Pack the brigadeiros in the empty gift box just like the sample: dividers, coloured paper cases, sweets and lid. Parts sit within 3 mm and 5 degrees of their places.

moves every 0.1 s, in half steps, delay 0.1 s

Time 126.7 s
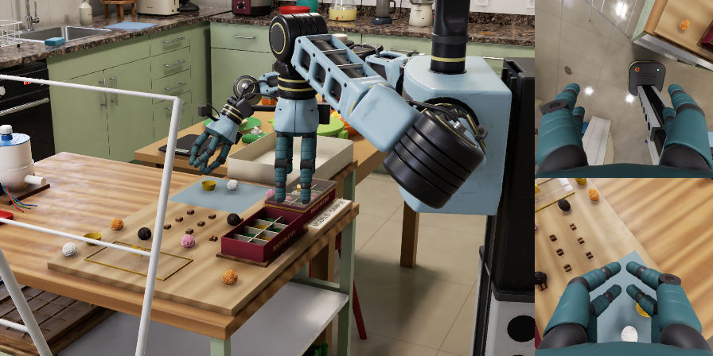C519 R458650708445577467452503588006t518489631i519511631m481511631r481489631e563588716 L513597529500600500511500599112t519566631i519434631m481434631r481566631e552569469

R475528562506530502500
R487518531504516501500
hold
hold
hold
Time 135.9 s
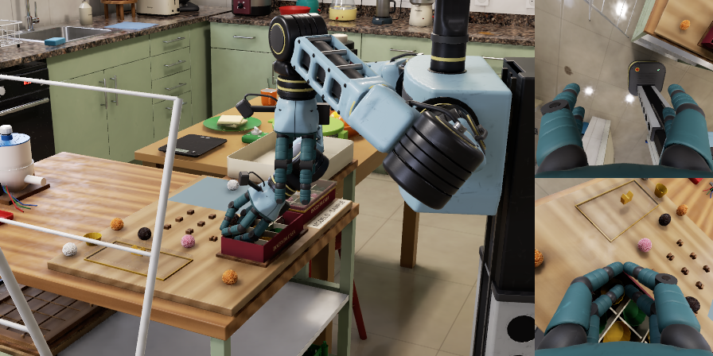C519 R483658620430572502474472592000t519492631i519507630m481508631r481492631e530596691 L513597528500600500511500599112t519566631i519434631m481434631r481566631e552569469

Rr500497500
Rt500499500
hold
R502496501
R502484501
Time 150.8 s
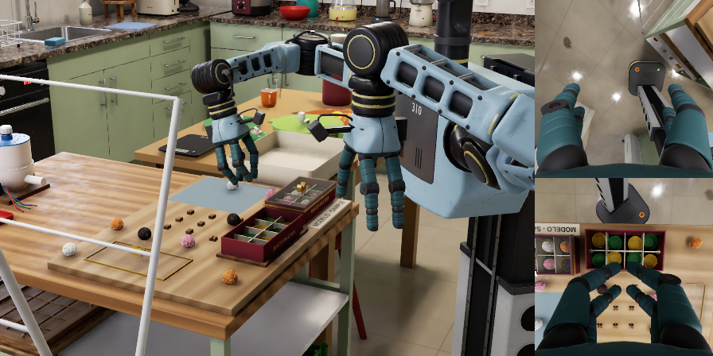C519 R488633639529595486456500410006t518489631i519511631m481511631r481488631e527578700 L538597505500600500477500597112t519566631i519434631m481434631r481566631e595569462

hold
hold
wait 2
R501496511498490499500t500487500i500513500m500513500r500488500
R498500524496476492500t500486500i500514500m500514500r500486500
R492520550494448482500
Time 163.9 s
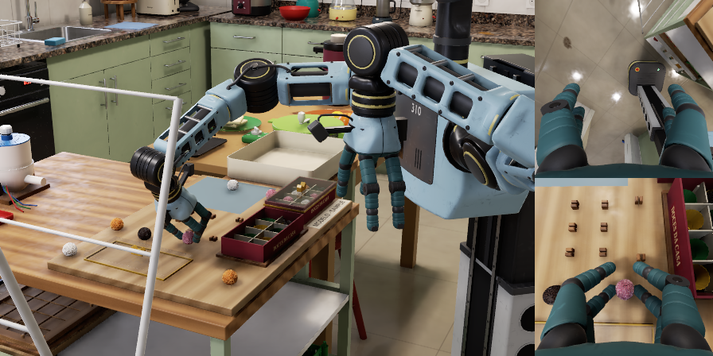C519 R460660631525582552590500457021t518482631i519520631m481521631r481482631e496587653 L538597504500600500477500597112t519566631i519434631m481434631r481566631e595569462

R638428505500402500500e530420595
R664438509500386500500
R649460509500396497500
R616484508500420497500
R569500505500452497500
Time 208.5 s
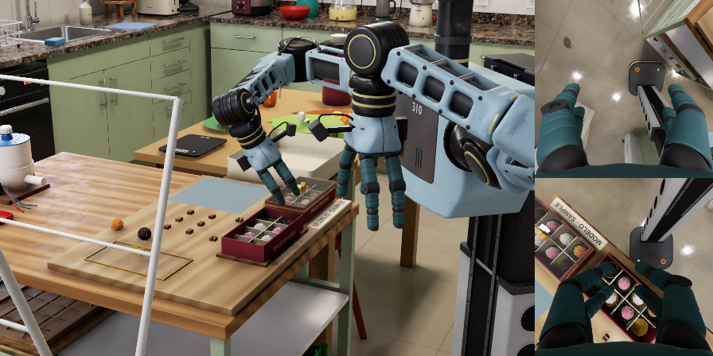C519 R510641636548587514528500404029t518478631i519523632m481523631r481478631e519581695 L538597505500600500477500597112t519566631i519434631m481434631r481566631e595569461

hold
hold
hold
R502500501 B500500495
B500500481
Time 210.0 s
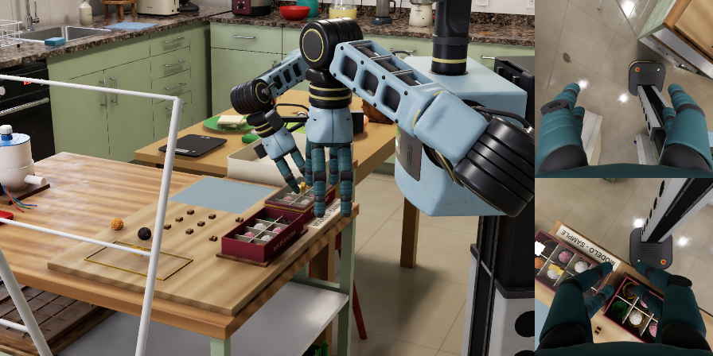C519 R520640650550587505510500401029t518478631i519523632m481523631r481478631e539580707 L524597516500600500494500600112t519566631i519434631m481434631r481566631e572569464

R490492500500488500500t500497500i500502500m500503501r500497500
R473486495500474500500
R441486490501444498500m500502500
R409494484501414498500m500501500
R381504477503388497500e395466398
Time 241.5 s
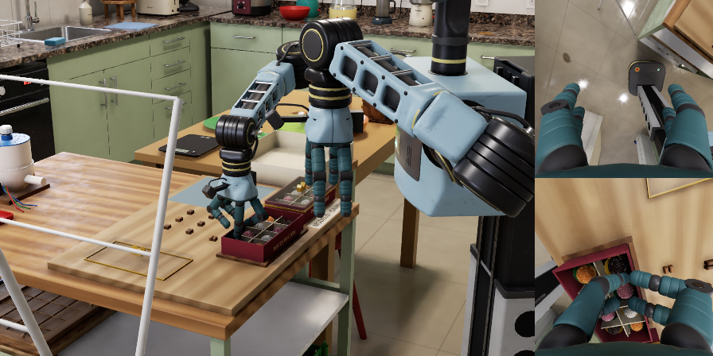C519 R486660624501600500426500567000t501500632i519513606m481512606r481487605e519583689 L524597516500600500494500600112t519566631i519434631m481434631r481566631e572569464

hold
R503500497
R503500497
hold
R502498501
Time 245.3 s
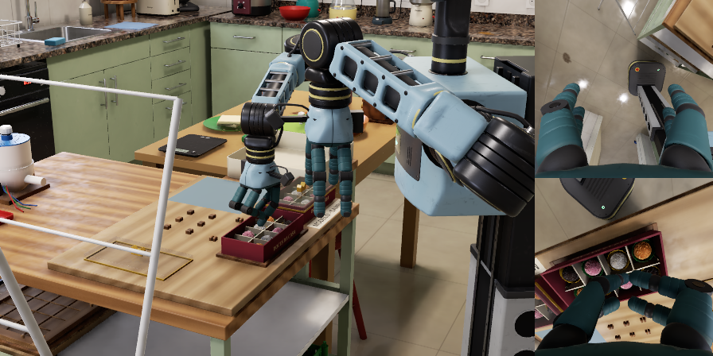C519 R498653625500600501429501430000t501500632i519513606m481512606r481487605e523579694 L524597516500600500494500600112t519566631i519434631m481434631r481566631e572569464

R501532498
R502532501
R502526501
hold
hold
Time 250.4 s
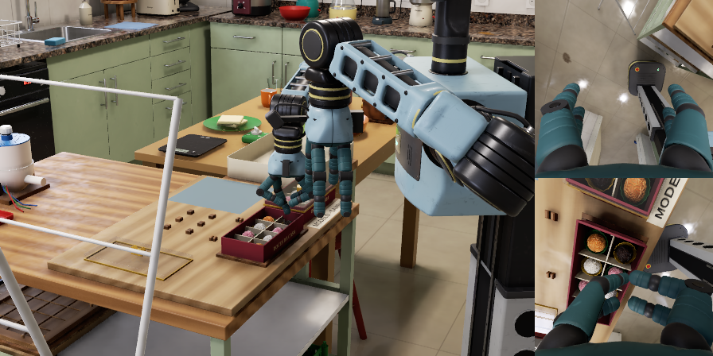C519 R512653640500600500598500481000t501500632i519513606m481512606r481487605e543584709 L524597516500600500494500600112t519566631i519434631m481434631r481566631e572569464

R511506509500568500500
R506506505500540500500
hold
hold
R502500501500502500500
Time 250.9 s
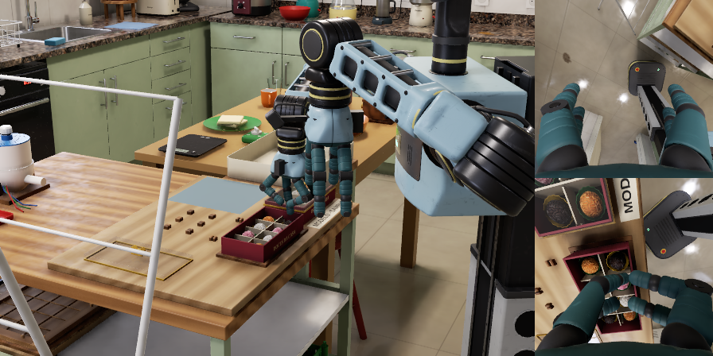C519 R514654642500600500580500439000t501500632i519513606m481512606r481487605e545584710 L524597516500600500494500600112t519566631i519434631m481434631r481566631e572569464

hold
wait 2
R504504498
R504512495
R504524495
R501532498
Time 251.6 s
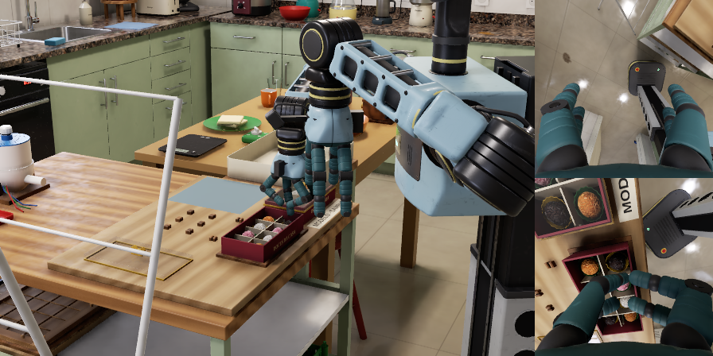C519 R514654642500600500579500439000t501500632i519513606m481512606r481487605e545584710 L524597516500600500494500600112t519566631i519434631m481434631r481566631e572569464

R503532500
R502526501
R503516500
hold
R503502503
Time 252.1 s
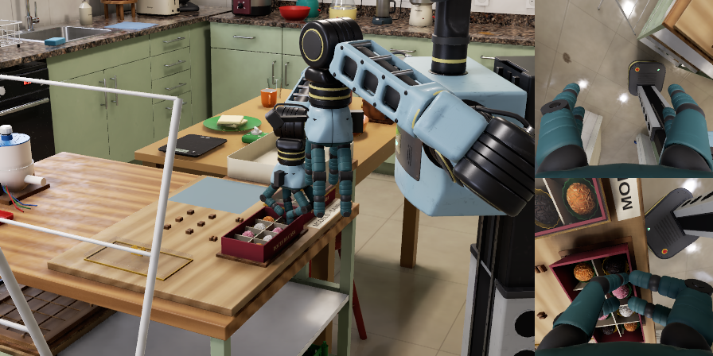C519 R514660641500600500579500439000t501500632i519513606m481512606r481487605e543586709 L524597516500600500494500600112t519566631i519434631m481434631r481566631e572569464

R502500504
R501500506
R501500506
R501500506
hold
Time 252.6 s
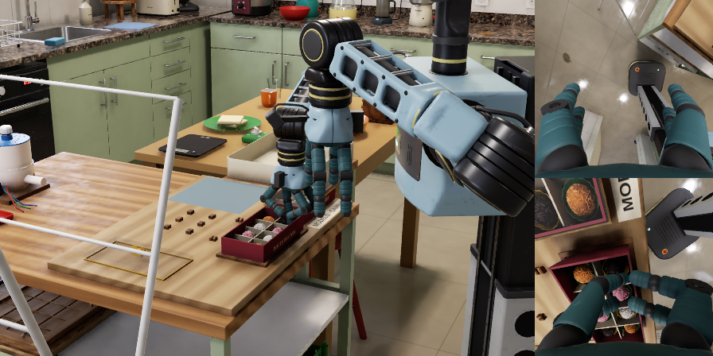C519 R514660642500600500579500439000t501500632i519513606m481512606r481487605e544586710 L524597516500600500494500600112t519566631i519434631m481434631r481566631e572569464

R502498501
R501494498
R503486497
R503476497
R503464497
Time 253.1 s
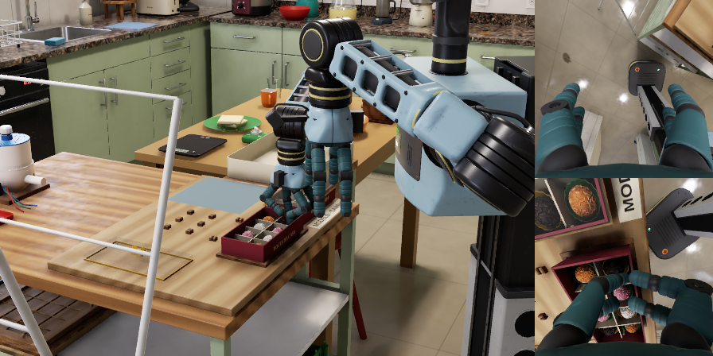C519 R514660642500600500579500439000t501500632i519513606m481512606r481487605e544586710 L524597516500600500494500600112t519566631i519434631m481434631r481566631e572569464

R503456497
R503464497
hold
hold
hold
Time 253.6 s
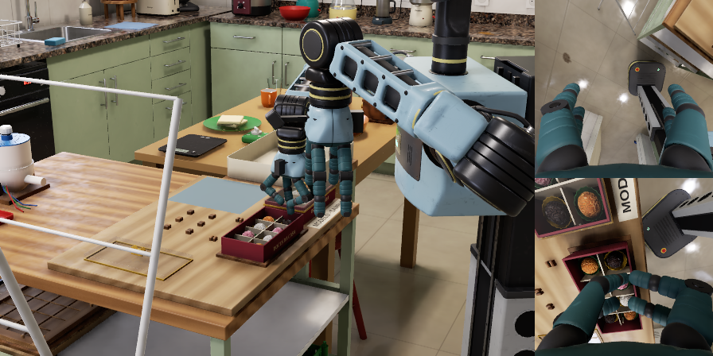C519 R514653641500600500579500439000t501500632i519513606m481512606r481487605e545584710 L524597516500600500494500600112t519566631i519434631m481434631r481566631e572569464

hold
R503484500
R500466500501504498500
R486442499504524495500
R467430496508552491500
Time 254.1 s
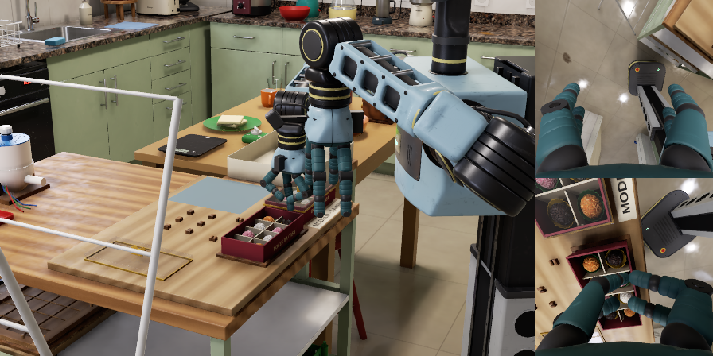C519 R514650641500600500578500438000t501500632i519513606m481512606r481487605e545584710 L524597516500600500494500600112t519566631i519434631m481434631r481566631e572569464

R444432495511582486500e444466467
R428444493514606480500e434466458
R418454492510620475500e435470454
R414462494507626472500
R416464495503626471500
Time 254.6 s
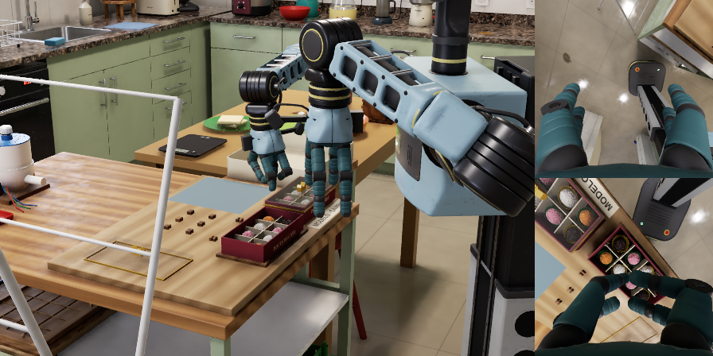C519 R502639640514599503528499404000t501500632i519513606m481512606r481487605e535578704 L523597516500600500494500600112t519566631i519434631m481434631r481566631e572569464

R423468496499618473500
R439476499497596479500
R456482500497570485500
R474490500498542493500
hold
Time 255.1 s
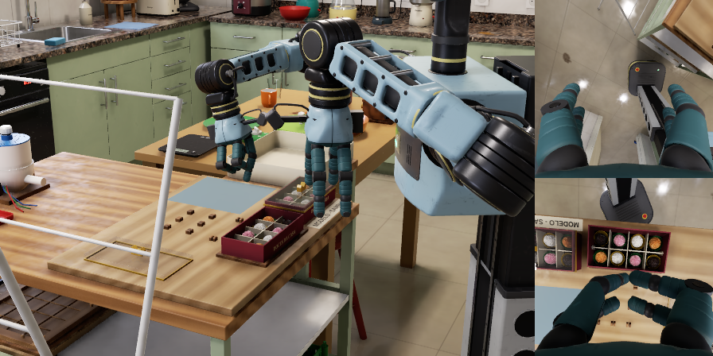C519 R489633639528595488460500408000t501500632i519513606m481512606r481487605e529577699 L524597516500600500494500600112t519566631i519434631m481434631r481566631e572569464

hold
R502498501500502500500
hold
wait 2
Rt501497501i500501503m500502503r500498503
Rt505480505i500511515m500512515r500488515
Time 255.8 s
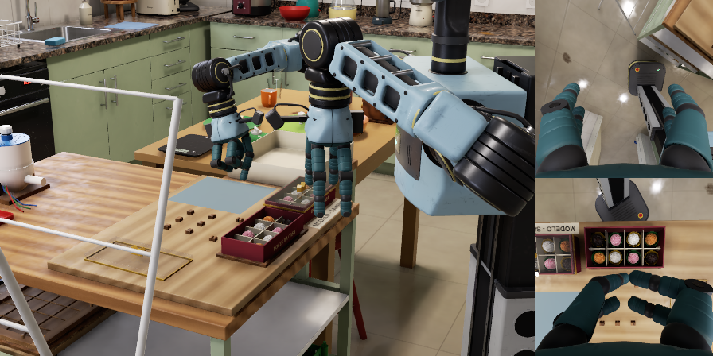C519 R488633639528595486455500411000t501500632i519513606m481512606r481487605e529577699 L524597516500600500494500600112t519566631i519434631m481434631r481566631e572569464

Rt511458506i500531525m500532525r500468525
Rt514444500i500544523m500544523r500456523
Rt510455495i500539513m500539513r500461513
Rt505470493
Rt504487495i500515499m500515499r500485499
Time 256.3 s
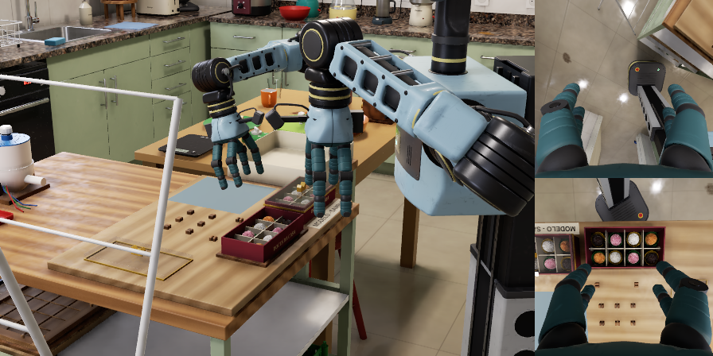C519 R488633639528595486455500411096t515443634i519555632m481555632r481445632e529577699 L524597516500600500494500600112t519566631i519434631m481434631r481566631e572569464

hold
hold
R491496492500500503500t501511500i500489500m500489500r500512500
R475494480502500507500t501512500i500488500r500513500
R445502460505502512500t500511500i500489500m500489500r500512500
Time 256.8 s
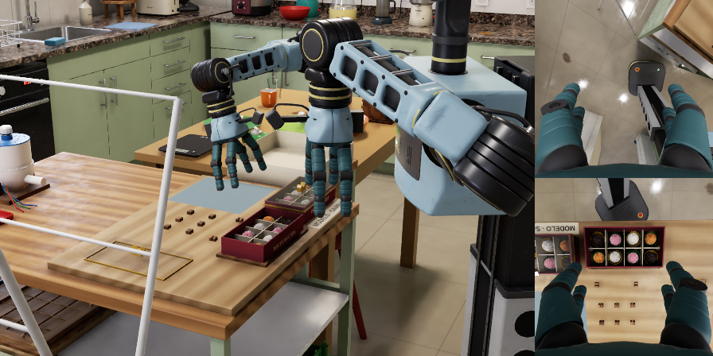C519 R487633639527595486455500411104t518440632i519561632m481560632r481440632e528577699 L524597516500600500494500600112t519566631i519434631m481434631r481566631e572569464

R416516438510502519500t500510499i500490499m500490499r500511499
R392534421514502524500t500511500i500490500m500490500r500511500
R375548409515502528500t500511500i500489500m500489500r500512500e421500382
R367558403514502530500t500512500i500489500m500489500r500512500
R366562402514500533500t500512500i500489500m500489500r500512500
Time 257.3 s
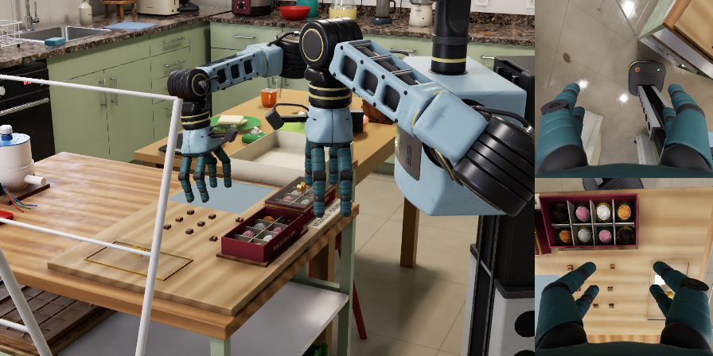C519 R468638626515599494454501411071t518457631i519545632m481545631r481457631e517576685 L523597516500600500494500600112t519566631i519434631m481434631r481566631e572569464

R370568406514500533500t500512500i500489500m500489500r500512500
R381570412513500531500t500512500i500489500m500489500r500512500
R410566433510500526500t500512500i500488500m500488500r500512500
R440556456t500511500i500488500m500488500r500512500
R469536477503500513500t500506500i500488500m500488500r500505500
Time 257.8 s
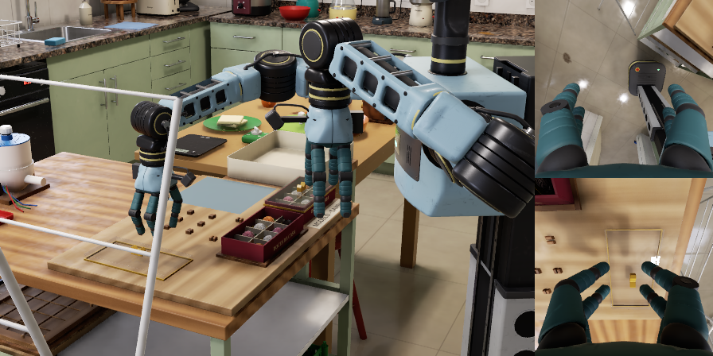C519 R444651609498600503454501411038t518475631i519529632m481529632r481473631e506582656 L523597516500600500494500600112t519566631i519434631m481434631r481566631e572569464

R486518491t500504500i500494500m500494500r500505500
Ri500497499m500498499
Rt500507498i500491497m500491497r500511497
Rt500501500i500498500m500498500r500502500
Rt500499500i500499500
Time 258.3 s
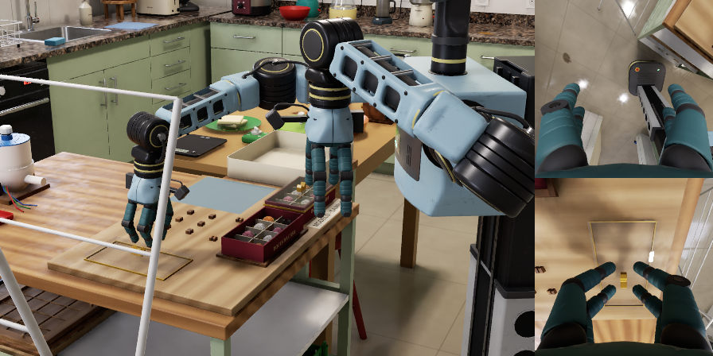C519 R441655607494600503454500411019t518483631i519518630m481518630r481483630e506585650 L524597516500600500494500600112t519566631i519434631m481434631r481566631e572569464

Rm500502501
hold
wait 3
R503516503
R505534504
R506548502
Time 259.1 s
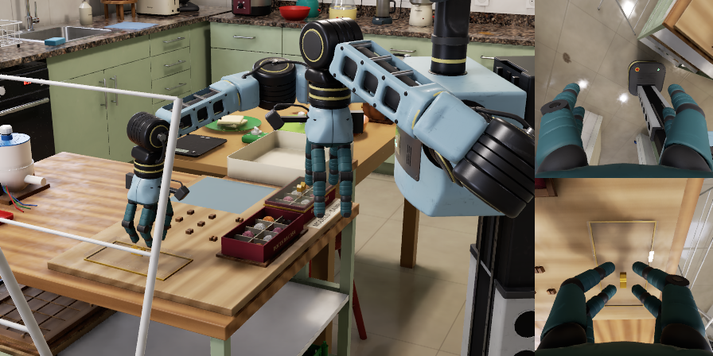C519 R441655607494600503454500411022t518481631i519519631m481519631r481481631e506586650 L524597516500600500494500600112t519566631i519434631m481434631r481566631e572569464

R506550502
R505536504
hold
R503508503
hold
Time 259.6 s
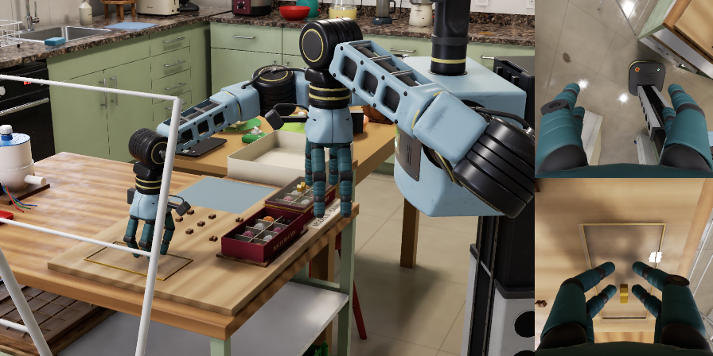C519 R442663607494600503454500411022t518481631i519519631m481519631r481481631e506590649 L524597516500600500494500600112t519566631i519434631m481434631r481566631e572569464

hold
hold
R503500503500498500500t500505500i500496500m500495500r500505500
hold
Ri500496500m500495500r500505500
Rt500505500i500496500m500495500r500505500
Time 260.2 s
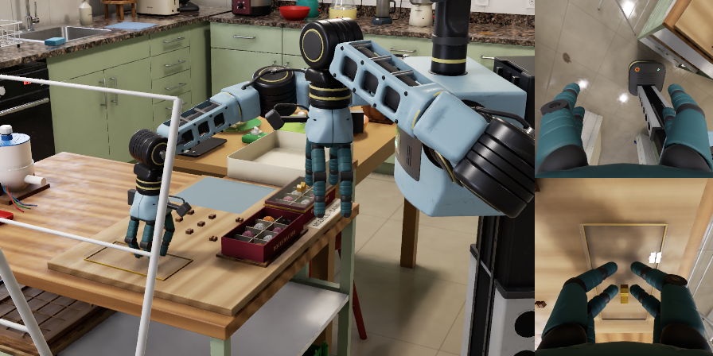C519 R442663607494600503454500411015t518485631i519516631m481515631r481485631e506590649 L524597516500600500494500600112t519566631i519434631m481434631r481566631e572569464

Rt500505500i500496500m500495500r500505500
Ri500496500
Rt500501500i500499500m500498499r500502499
R500500503500502500500t500502499i500496498m500493497r500506497
R500500503500500500500t500504497i500492496m500489495r500511495
R503498503t500504498
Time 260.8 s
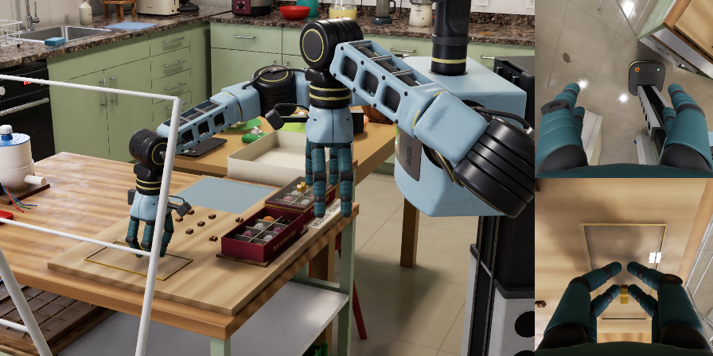C519 R442663607494600503454500411005t518490631i519512631m481513631r481488631e506590649 L524597516500600500494500600112t519566631i519434631m481434631r481566631e572569464

R503484503i500495498r500510496
R508466506500494500500
R533444520497474500500
R567430538496450499500
R605430558494422498500
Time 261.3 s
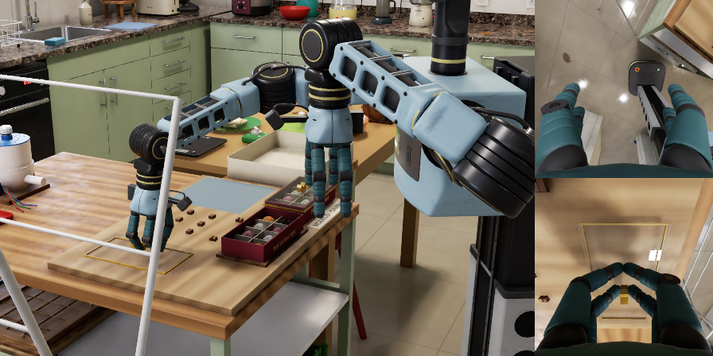C519 R443660608494600503458500409000t518493629i519507628m481512631r481489631e506587652 L523597516500600500494500600112t519566631i519434631m481434631r481566631e572569464

R635438573494402495500
R653450582495388493500t500499501i500502501m500494498r500506498
R660458586495382491500t500498501i500503501m500495498r500505498e578474645
R663464586496380489500t500499500i500501500m500493497r500507497
R661468584496378489500t500502499i500497499m500490496r500510496
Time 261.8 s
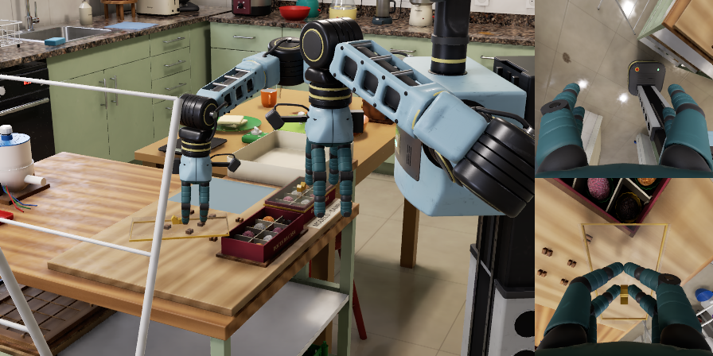C519 R467648621496600496519497402000t518492630i519508629m481512631r481488631e515578682 L524597516500600500494500600112t519566631i519434631m481434631r481566631e572569464

R658478582499380489500
R649488577499388489500
R618506561500412490500
R581520541502440491500
R546522523502466494500
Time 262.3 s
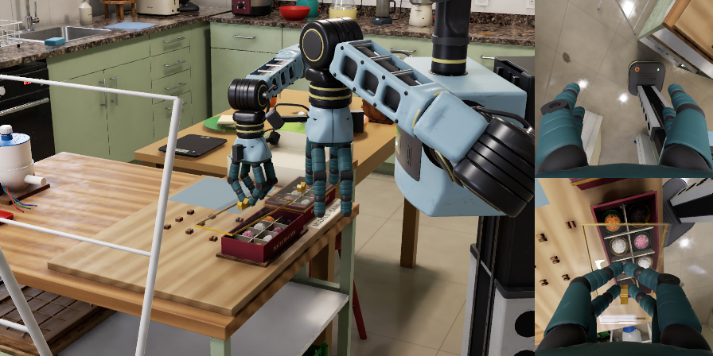C519 R496644636505600495581493442000t518493629i519507628m481512631r481489631e534579703 L524597516500600500494500600112t519566631i519434631m481434631r481566631e572569464

hold
hold
R504500501
hold
hold
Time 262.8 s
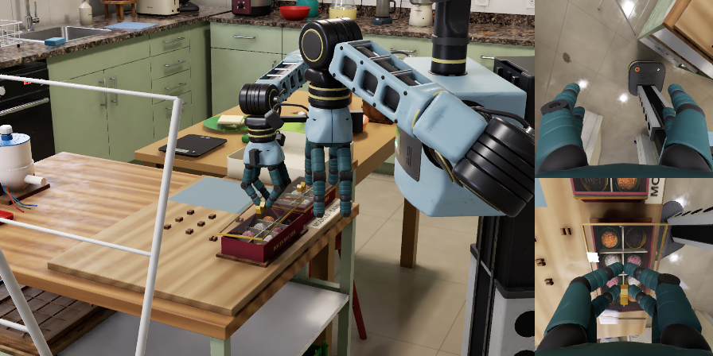C519 R501647639508600497589492455000t518493629i519507628m481512631r481489631e537580705 L524597516500600500494500600112t519566631i519434631m481434631r481566631e572569464

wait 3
R502504501499500502500
R500508503496498502500
R500514503
R500516503
R502516501
